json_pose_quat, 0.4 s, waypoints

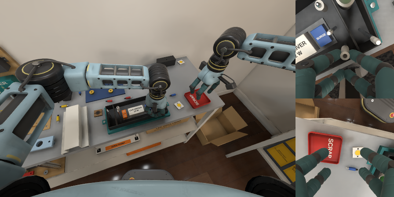R 453 -233 951, 0 0 -100, -52 86 0, 47, tips 19 -32 131, 19 32 131, -19 32 131, -19 -32 131. L 398 -35 868, 0 0 -100, -21 -98 0, 8, tips 18 12 130, 19 -12 131, -19 -6 130, -19 6 130. Base. Head 0 55. Camera 126 -1 1367, 57 0 -82, 0 -100 0
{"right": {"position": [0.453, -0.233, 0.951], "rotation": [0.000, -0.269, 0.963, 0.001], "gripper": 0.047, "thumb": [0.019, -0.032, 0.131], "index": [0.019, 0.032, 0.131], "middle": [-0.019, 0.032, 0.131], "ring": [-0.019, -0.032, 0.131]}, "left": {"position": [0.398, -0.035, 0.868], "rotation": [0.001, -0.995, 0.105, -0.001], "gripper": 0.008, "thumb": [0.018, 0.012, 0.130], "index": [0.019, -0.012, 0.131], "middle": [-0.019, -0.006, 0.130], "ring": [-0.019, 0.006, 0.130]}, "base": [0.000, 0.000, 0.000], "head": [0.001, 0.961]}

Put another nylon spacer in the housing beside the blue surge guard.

{"right": {"position": [0.453, -0.232, 0.951], "rotation": [0.000, -0.273, 0.962, 0.000], "gripper": 0.048, "thumb": [0.019, -0.033, 0.131], "middle": [-0.019, 0.031, 0.131], "ring": [-0.019, -0.031, 0.131]}, "left": {"position": [0.398, -0.035, 0.862], "rotation": [0.000, -0.995, 0.099, -0.002], "gripper": 0.000, "thumb": [0.018, 0.005, 0.128], "index": [0.019, 0.001, 0.126], "middle": [-0.019, 0.003, 0.126], "ring": [-0.019, -0.004, 0.126]}, "base": [0.000, 0.000, -0.001]}
